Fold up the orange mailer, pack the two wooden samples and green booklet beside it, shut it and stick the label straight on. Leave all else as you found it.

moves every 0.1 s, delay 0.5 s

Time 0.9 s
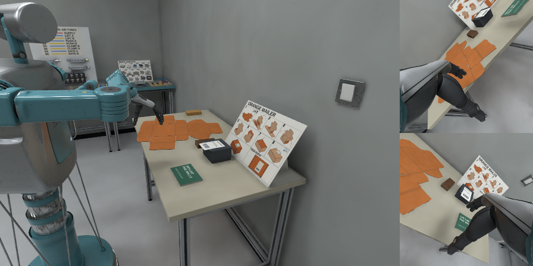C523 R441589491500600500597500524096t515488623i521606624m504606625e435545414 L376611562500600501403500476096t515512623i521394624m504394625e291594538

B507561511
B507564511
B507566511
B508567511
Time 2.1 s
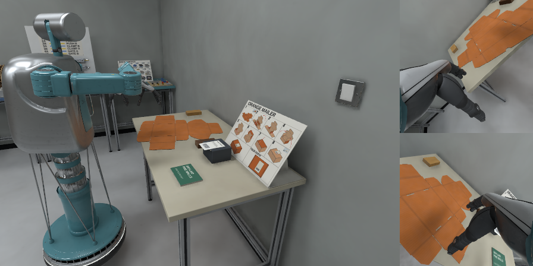C523 R423589581500600500594500533096t515488623i521606624m504606625e425545499 L351612645500600500406500467096t515512623i521394624m504394625e270594610

B503524504
B502515503
hold
hold
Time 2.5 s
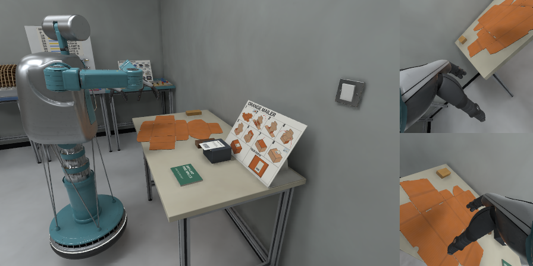C523 R416589603500600500594500535096t515488623i521606624m504606625e420545523 L344612665500600500406500465096t515512623i521394624m504394625e262594630

hold
hold
hold
hold
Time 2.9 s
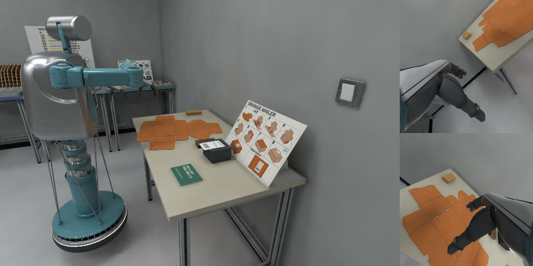C523 R415589609500600500593500536096t515488623i521606624m504606625e419545531 L342612671500600500407500464096t515512623i521394624m504394625e260594637

hold
hold
R499501501500500501500
R496503501502500504500
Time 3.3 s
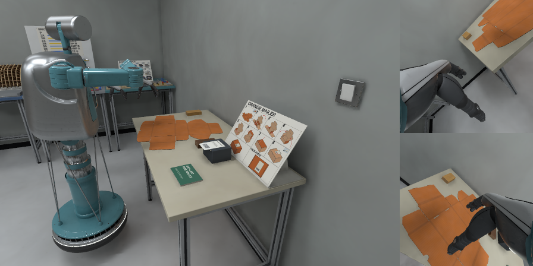C523 R415589608500600500593500536096t515488623i521606624m504606625e419545531 L342612671500600500407500464096t515512623i521394624m504394625e260594636

R491505502504501508500e502503496
R486507503506502513500e502505495
R480509505508504518500e503506492
R474509507511505523500e503508491
R469507508512507528500e504511488
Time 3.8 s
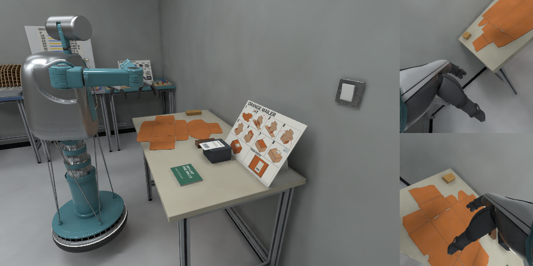C523 R414590609498600501593502536096t515488623i521606624m504606625e419546531 L342612671500600500407500464096t515512623i521394624m504394625e260594636

R465502508513509534500e504513485
R462495508514512539500e504515483
R461486508514515544500e504516480
R463477508513518549500e504518479
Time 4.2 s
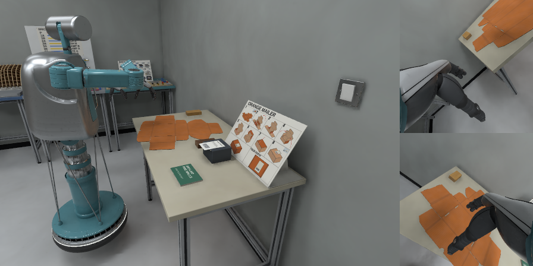C523 R405593611474596513592521533096t515488623i521606624m504606625e420549528 L342612671500600500407500464096t515512623i521394624m504394625e260594636

R469467508512521554500e503519477
R479457507510524559500e501520475
R492448505507526563500e500520473
R508444502505527567500e499521472
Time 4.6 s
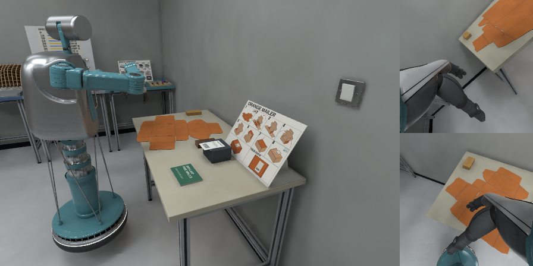C523 R390591615438571534578556527096t515488623i521606624m504606625e421554521 L342612671500600500407500464096t515512623i521394624m504394625e260594636

R526445499503527571500e497521470
R544450495502527574500e495521469
R560460489500527576500e493521468
R573476483500526578500e492520467
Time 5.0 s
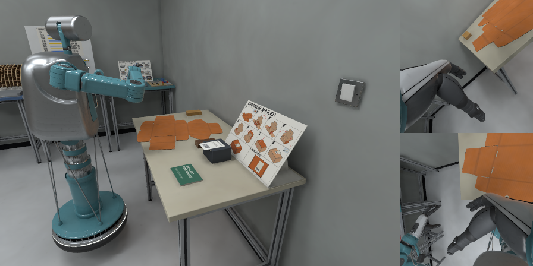C523 R378570620427494568513597522096t515488623i521606624m504606625e422562511 L342612671500600500407500464096t515512623i521394624m504394625e260594636

R581492476501525579500
R582509471502524578500
R578521467504524575500
R571531465506526569500
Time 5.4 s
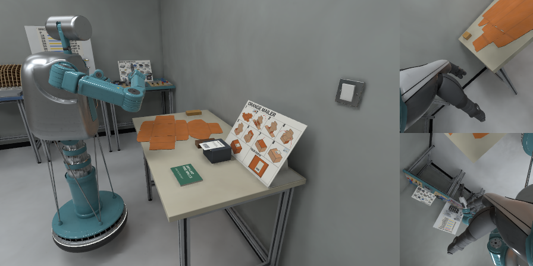C523 R397548619495447585432564536096t515488623i521606624m504606625e421570499 L342612671500600500407500464096t515512623i521394624m504394625e260594636

R562538464507527563500e484523489
R552545463506527557500e482526495
R541551462504527552500e481526499
R529557461502526548500e480525500
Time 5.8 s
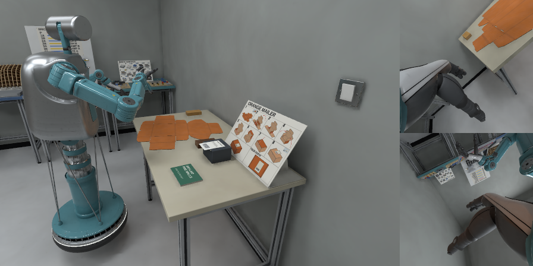C523 R429549609563478575422484561096t515488623i521606624m504606625e417577486 L342612671500600500407500464096t515512623i521394624m504394625e260594636

R517560460500524545500e479524500
R507561458498522542500e479522499
R499559458497520538500e479520498
R493556457495519534500e480518497
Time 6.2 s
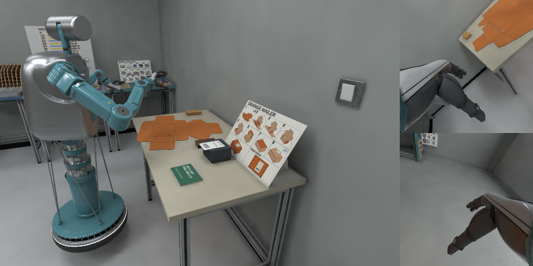C523 R455568593578541547489434575096t515488623i521606624m504606625e410586483 L342612671500600500407500464096t515512623i521394624m504394625e260594636

R489551457494518530500e481516497
R488546457493517526500e482514496
R488540458492516522500e483511495
R489534461492514518500e485509495
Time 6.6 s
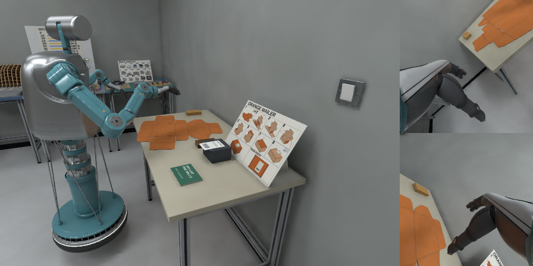C523 R459598573545587522559453566096t515488623i521606624m504606625e401595482 L342612671500600500407500464096t515512623i521394624m504394625e260594636

R490527467493512514500e487507496
R491521473494509510500e490505496
R493514481495506507500e493503497
R496508489497503504500e496502499
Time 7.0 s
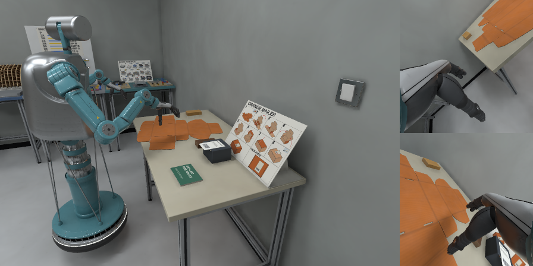C523 R453618554511599507585487550096t515488623i521606624m504606625e393601479 L342612671500600500407500464096t515512623i521394624m504394625e260594636

R499503496499501502500
hold
hold
hold
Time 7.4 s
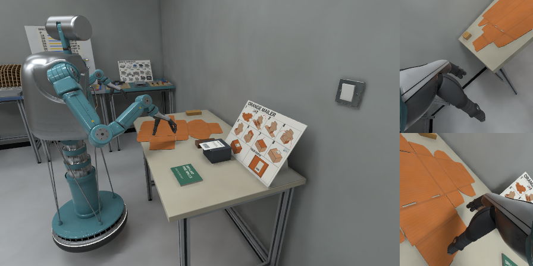C523 R448628542495600498592505538096t515488623i521606624m504606625e389603477 L342612671500600500407500464096t515512623i521394624m504394625e260594636

Lt500501500i500498500
Lt500507497i500492496m500495498
Lt498514492i500483490m500489493
Lt500519488i500480486m500481487
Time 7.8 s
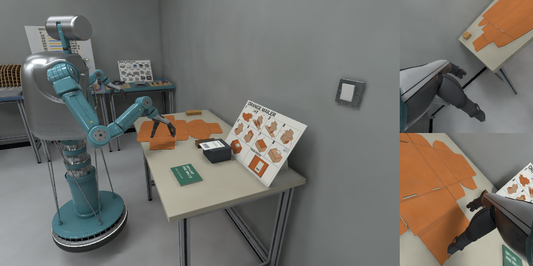C523 R448628541493600497592507538096t515488623i521606624m504606625e388604478 L342612671500600500407500464096t515512623i521394624m504394625e260594636

Lt502517487i500482485m500481486
Lt500511490i500490489
Lt501505495m500494495
Lt498502498m500498498
Lt500501499
Rt500499500i500502500
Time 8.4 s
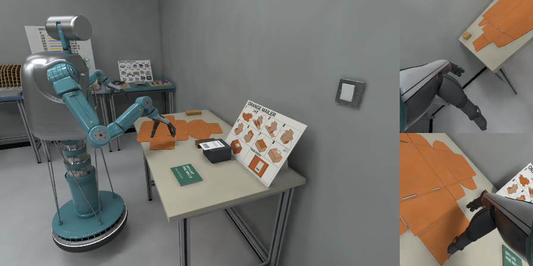C523 R448628541493600497592507538096t515488623i521606624m504606625e388604478 L342612671500600500407500464096t515531612i521376613m504376613e260594636

Rt500493497i500508496m500504498
Rt500485492i500517490m500513492
Rt502481487i500521485m500519487
Rt504483486i500518486m500518486
Rt501490490i500511489m500512490
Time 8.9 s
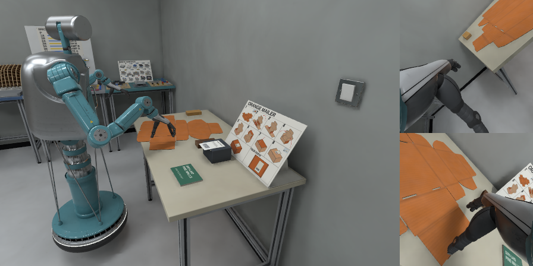C523 R448628541493600497592507538096t515487623i521606624m504607625e388604478 L342612671500600500407500464096t515536606i521370607m504370608e260594636

Rt498495495i500505495
hold
hold
L510501498t500495505i500505505m500506505
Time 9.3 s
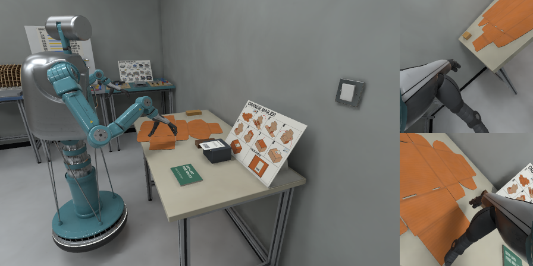C523 R448628541493600497592507538096t517468611i521625612m504624613e388604478 L342612671500600500407500464096t515536606i521370607m504370608e260594636

L522503496t500489509i500511509m500511509
R500501500500501500500 L537505494500500501500t500489509i500511510m500512510
R501502500 L547506492t500490507i500512509m500512509
R501503501 L552506491499500501500t500493504i500513508m500513508
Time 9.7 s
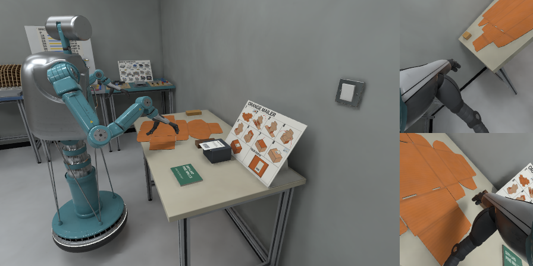C523 R448628541493600497592507538096t515464606i521630607m504630608e388604478 L342612671500600500407500464096t515536606i521370607m504370608e260594636

R501504500 L552506491m500511506
R500504500 L553506491t500496502i500507504m500506503e551509520
R500505500 L553507490500500500500t500495502i500504502m500503501e553510512
R501506500 L553507490t500493504e554509506
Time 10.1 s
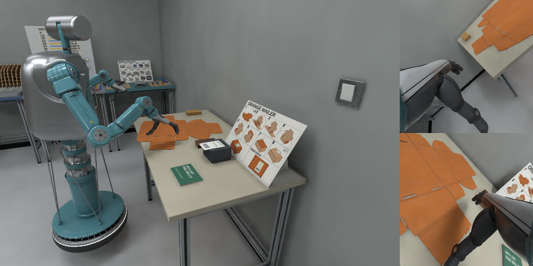C523 R448629541493600497593507537096t515463606i521630607m504630608e388604478 L358614668498600500407498464096t515524617i521384619m504384620e270596646

R502507500 L553506490499500500500t500500499i500503501m500503501
R501508500 L553506490499500500500t500488502i500511503m500507501
R501508500 L553507490t500497501i500499500m500500501
R501507500 L553507489500500500500t500494502i500502500m500501500
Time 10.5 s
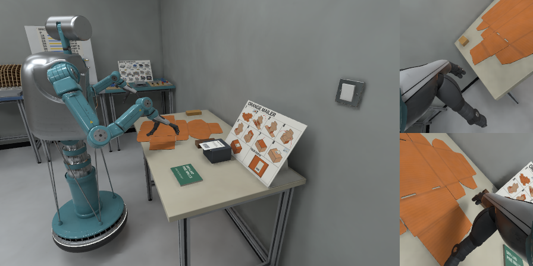C523 R449631541493600497593507537096t515463606i521630607m504630608e388604478 L380617664497600499407497464096t515517620i521394624m504393625e291599656

R501506500 L553507489500500501500t500487503i500507502m500503500
R501506500 L553507490t500503500i500497499m500498499
R502506500 L553507490499500500500t500505500
R501505500 L553507489t500508499
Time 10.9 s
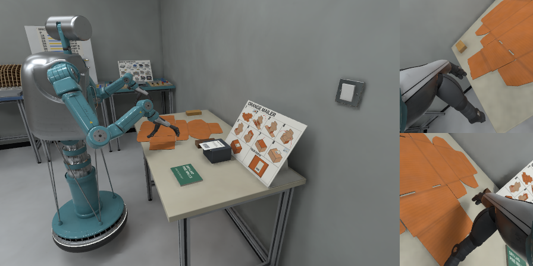C523 R449634541493600497593507537096t515463606i521630607m504630608e387605478 L399619661496600499407496463096t515510622i521400626m504397626e313601656

R501504500 L553508489499500500500
R500503500 L548515491
R500503500 L540523492
R500502500 L525527495
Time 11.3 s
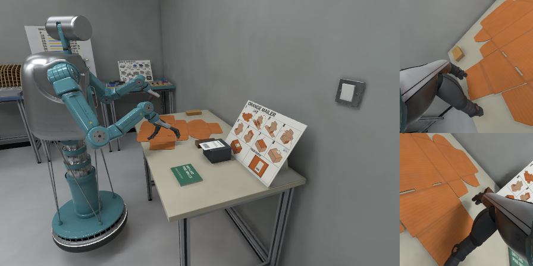C523 R450636541493600497593507537096t515463606i521630607m504630608e386605478 L421622657494600498407494463096t515510624i521398625m504395625e334599651

L512525497
R500501500 L504516499
hold
hold
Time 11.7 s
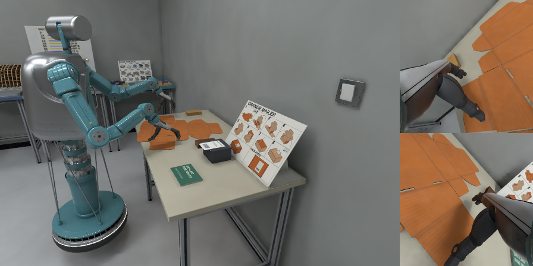C523 R450638541493600497593507537096t515463606i521630607m504630608e386605478 L441628654493600498408492463096t515512623i521397625m504394625e351593644

R500500500
hold
R500503500 L499503501
R499509501 L498509501
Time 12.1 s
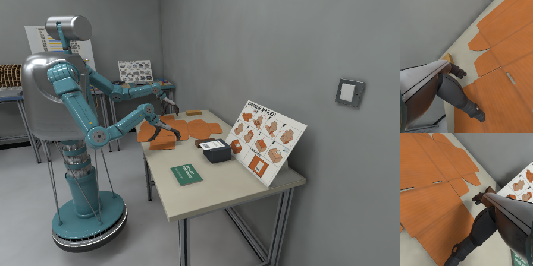C523 R450638541493600498593507537096t515463606i521630607m504630608e386605478 L444635653493600498407493463096t515512623i521397625m504394625e353593641

R497514501500499500500 L496514500
R495515500 L493516500500499500500
R493511499 L491512500
R491506499 L490505499
R491502499 L487502498
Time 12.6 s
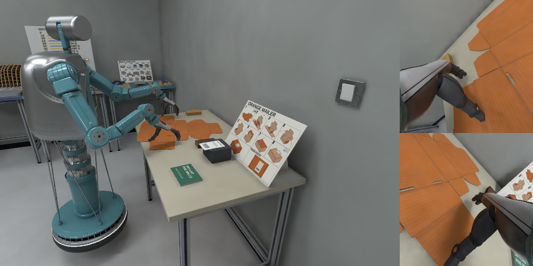C523 R450639541493600498593507537096t515463606i521630607m504630608e385605478 L444636653494600497407493463096t515512623i521397625m504394625e352593641

R494500499 L482501496
R496500499 L476501495
R495500499 L471501493m500501501
R493500499 L467501492
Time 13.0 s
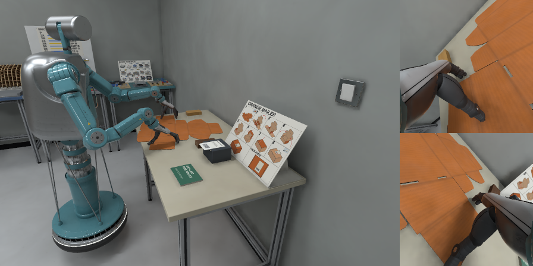C523 R447644541493600498592507538096t515463606i521630607m504630608e382607477 L440641653494600497408493462096t515512623i521397625m504394625e349596641

R491500499 L466501491
R490500498 L465501492i500498499
R490500498 L465501492
R491500498 L466501492i500497499m500502500
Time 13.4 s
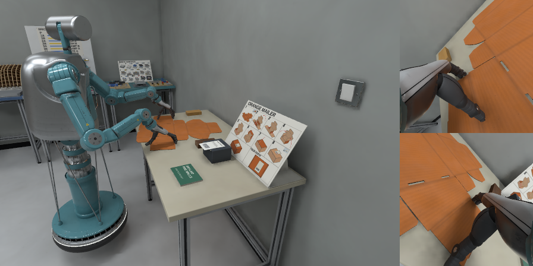C523 R445644540494600498592507538096t515463606i521630607m504630608e381607476 L433641652494600498408494462096t515512623i521396625m504393625e339602642

R492500499 L466501491
R494500499 L468501492m500501500
R496500499 L473501494
R497500499 L482501496i500501500
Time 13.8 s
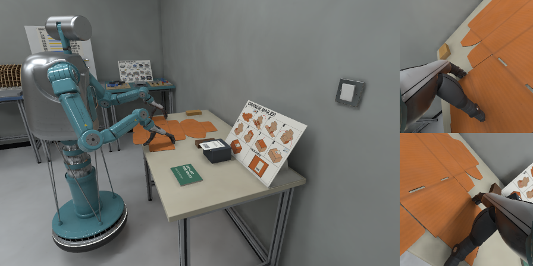C523 R441644540494600498592507538096t515463606i521630607m504630608e378608474 L419641648495600498408494462096t515512623i521396625m504393625e326606643

L492501498
hold
hold
B499500500
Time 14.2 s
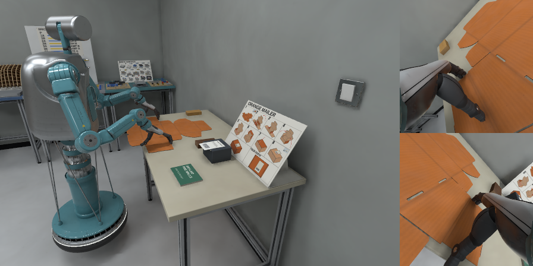C523 R438644539494600498592507538096t515463606i521630607m504630608e376608473 L405641645495600498408494462096t515512623i521393624m504393625e313608644

Lm500502501 B491500500
B479500500
R498500499m500499501 B472500500
Lm500504501 B477500500
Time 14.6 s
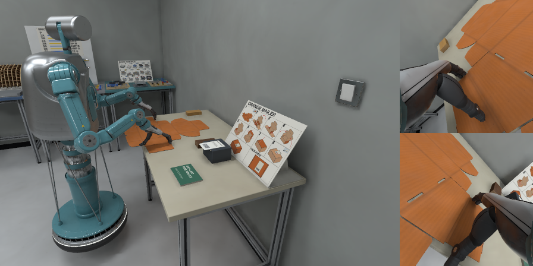C523 R438644539494600498592507538096t515463606i521630607m504630608e376608473 L402641644494600498408494462096t515512623i521394624m504393625e312608644

hold
hold
hold
Lm500499500
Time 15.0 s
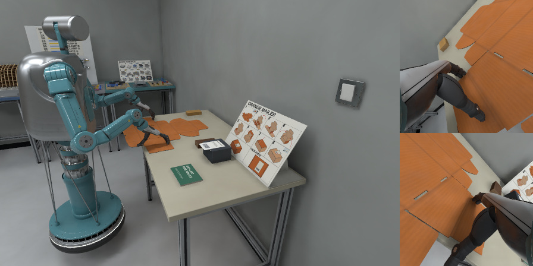C523 R430644536494600498592507538096t515463606i521630607m504631608e369608470 L395641641494600498408494462096t515512623i521394624m504393625e305608641

Lm500498499
Lm500497499
hold
Lm500496500
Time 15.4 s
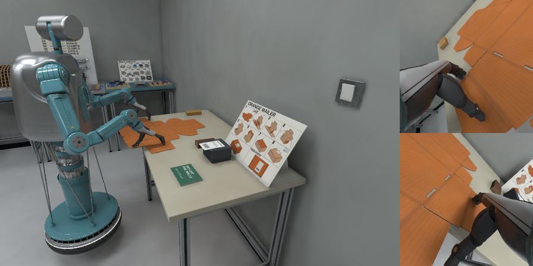C523 R429644535494600498592507538096t515463606i521630607m504630608e367608469 L393641640494600498408494462096t515512623i521394624m504397626e302609640

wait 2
R504493502 L500500500500500500500
R510488506 Lm499498500
R525490514
R535498520
R531507518 Lm500501500
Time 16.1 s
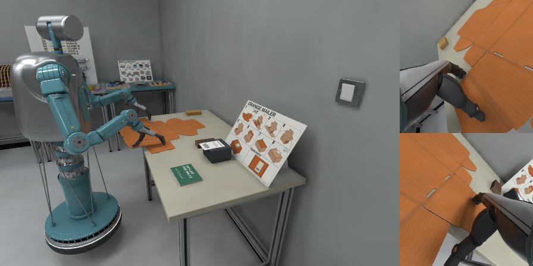C523 R428644535494600498592507538096t515463606i521630607m504631608e367608469 L392641640494600498408494462096t515512623i521394624m504394625e302609640

R519512511 Lm501501500
R505510502
R494505496
R487502492
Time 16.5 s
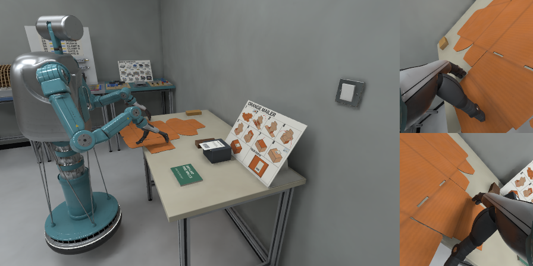C523 R439642542493600497592507538096t515463606i521630607m504631608e374607476 L392641640494600498408494462096t515512623i521394624m503392625e302609640

R484500490 Lm500501500
R481500489
R480500488
R480501488
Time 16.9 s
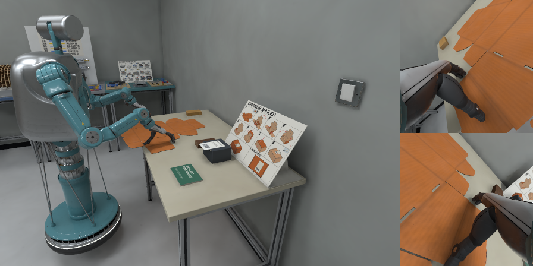C523 R440645542493600497592507538096t515463606i521630607m504631608e376607479 L392641640494600498408494462096t515512623i521394624m504393625e302609640

R483501490
R490501494
Rm500498501
hold
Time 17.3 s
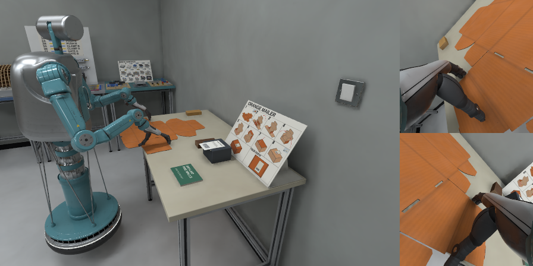C523 R434645538494600498592507538096t515463606i521630607m504631608e370608473 L392641640494600498408494462096t515512623i521394624m504394625e302609640

hold
R499490500i500499500 L500489500t500495501i500503501m500505500
R498480500500498500500m500497501 L501478501498499500500t500490501i500508501m500511500
R493480504499493497500m500499501 L506478503493496500500t500490501i500509501m500512500
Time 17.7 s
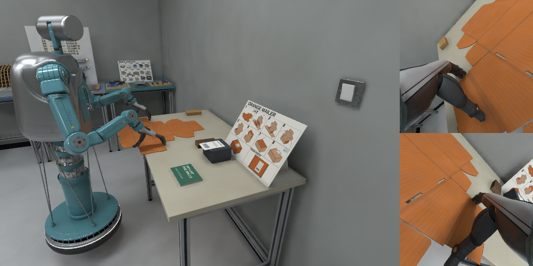C523 R429645535494600498592506538096t515463606i521630607m504631608e367608469 L392641640494600498408494462096t515512623i521394624m504394625e302609640

R486488508498487494500m500501500 L510486506487492500500t500488500i500509500m500512500
R482495510498484493500 L512493507483490500500t500488500i500511500m500512500
R481498510498482493500 L512496508483490500500t500488500i500513500m500512500
R481500510498482493500 L513498508483490500500t500487500i500514500m500512500
R482500510498483493500 L512498507483490500500t500496500i500503500m500501500
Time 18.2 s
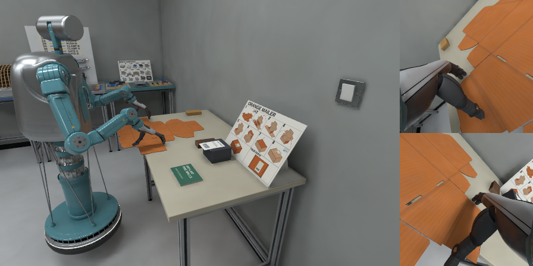C523 R428640535495600498592506540096t515463606i521629607m504629608e368607468 L393635641495600495408493461089t515505624i521400625m504402625e305608641

R482501510498483493500 L512498507483490500500t501484498i500509499m500504499
R481501510498483493500 L512498507483490500500t500499500i500504500m500503500
R481500509498482493500 L512499507483490500500t500496500i500505500m500503500
R481500509498482493500 L511499507484490500500t501484497i500512499m500508499
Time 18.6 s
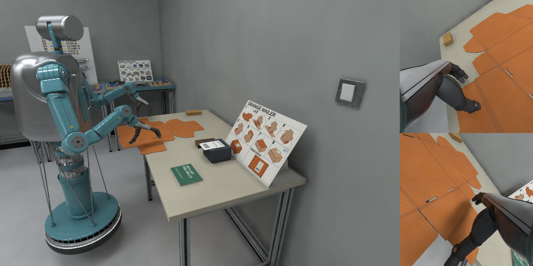C523 R421637540508600494578498563096t515463606i521629607m504630608e366606464 L399632643497595469415481451056t515489624i521417625m504418625e311607640

R482501509498483493500 L511499507484490500500t500502500i500500501m500501500
R482501509498483493500 L512499507483490500500
R482500509498483493500 L512499507483490500500i500494501
R482500510498483493500 L511499506484490500500
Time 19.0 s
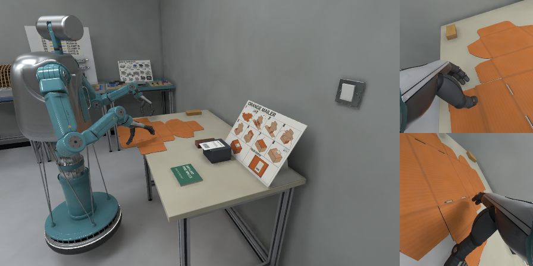C523 R414638544518598494562493578096t515463606i521629607m504630608e365604460 L403631645502586448422469446044t515481624i521423625m504422625e317607639

R482501509498483493500 L511500506484490500500
R481501509498482493500 L511500506483490500500
R481501509498482493500 L511499506483489500500
R482501509498483493500 L511499505484489500500
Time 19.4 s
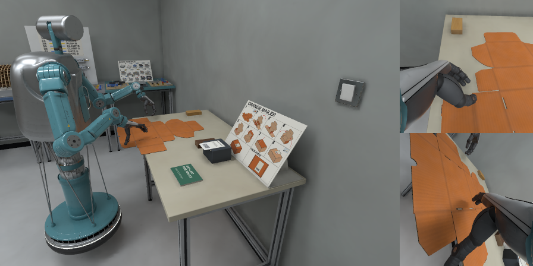C523 R407638547530595497539490591096t515463606i521629607m504630608e365603457 L408630647511570430430455445042t515481624i521424626m504424625e322605638

R483500508498483493500 L511500505484490500500
R482500509498483493500 L511500505483490500500
R482501509498483493500 L511500505483490500500e505495504
R482501509498483493500 L511499505484490500500e503495505
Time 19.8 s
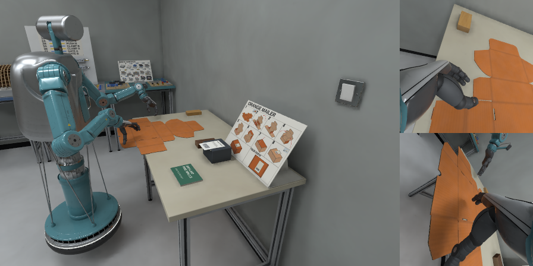C523 R398638552541591504511491599096t515463606i521629607m504630608e367601455 L414629649524549416439440448045t515483624i521423626m504423625e327603638

R482501508498482493500 L509500504487492500500e503497503
R483502508498483494500 L507500503490494500500e504498500
R488510506498488496500
R493519504499493497500
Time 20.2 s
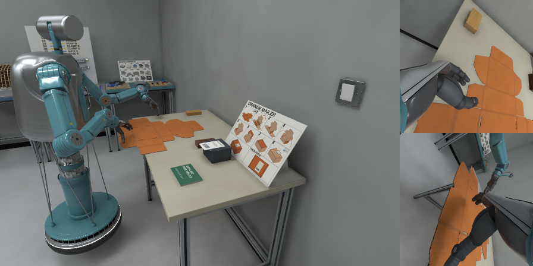C523 R391638556549586513485494599096t515463606i521629607m504630608e369600455 L419628651536527411446428456045t515483624i521423626m504423625e331602638

R497526502 L500500500500499500500
R501527501500499500500 L500500498
R504525501 L503500491e498502498
R505522502 L508500482e496503497
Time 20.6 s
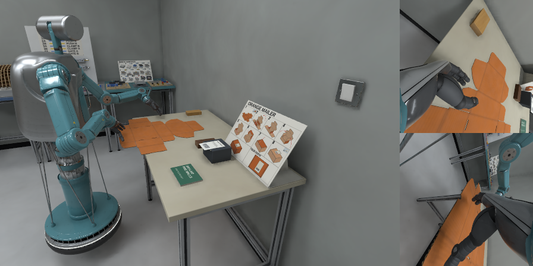C523 R385639560553582521463499593096t515463606i521629607m504630608e372599456 L423627652544514411449422463045t515483624i521423626m504423625e332600639

R503513501 L514500470e496505495
L518500460e497506492
R501500500 L519500455e497505494
L519500456e500503494
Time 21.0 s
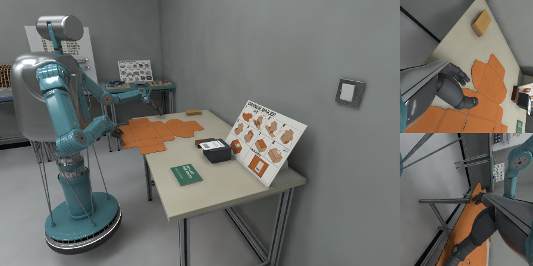C523 R384649560553582523460500592096t515463606i521630607m504630608e370600457 L423627652545514412450422462045t515483624i521423626m504423625e331601638

L515500464e502502496
R500499500 L511500474e502500498
R499491500i501500500 L505500487e501499500
R500482500 Le500499501
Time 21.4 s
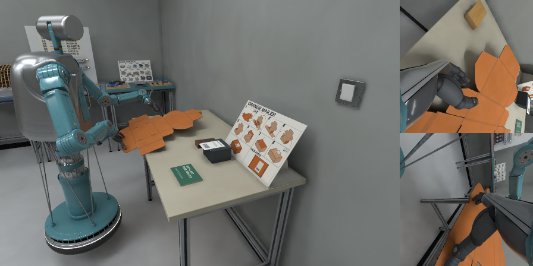C523 R385653561553582523460500592096t515463606i521630607m504630608e370601458 L429627638545514412450422462045t515483624i521423626m504423625e330603636

R509476503501500500500 L500500500
R518474507501500499500 Li500500499
R531479512501500499500
R541486515502500499500i499500500
